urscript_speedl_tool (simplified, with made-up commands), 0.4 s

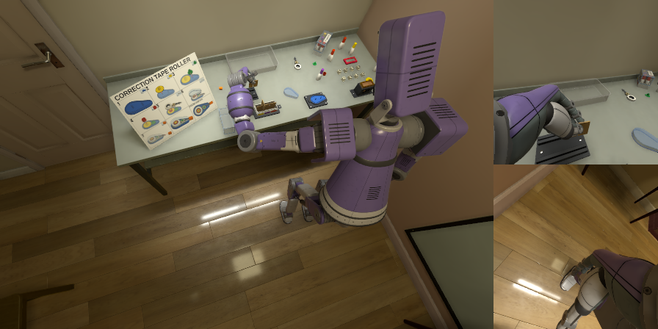R 745 1507 457, -24 86 46, 10 49 -86, 96, tips 15 -12 123, 21 106 124, 4 106 125, -13 107 122. L 83 970 873, 54 82 17, 31 0 -95, 0, tips 15 -39 124, 24 -52 125, 7 -54 125, -10 -42 58. Base. Camera 1917, 5 93 37, 100 -5 0

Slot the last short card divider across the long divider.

right: speedl(in_tool([0.000, 0.000, 0.000, 0.00, 0.00, 0.00]), a=5)
right: rq_move(0)
right: set_thumb([0.000, 0.000, 0.000])
right: set_index([0.000, 0.000, 0.000])
right: set_middle([0.000, 0.000, 0.000])
right: set_ring([0.000, 0.000, 0.000])
left: speedl(in_tool([0.005, 0.000, -0.008, 0.00, 0.00, 0.00]), a=5)
left: rq_move(255)
left: set_thumb([0.000, 0.000, 0.000])
left: set_index([0.000, 0.000, 0.000])
left: set_middle([0.000, 0.000, 0.000])
left: set_ring([0.000, 0.000, 0.000])
set_base([0.002, -0.003, -0.002])
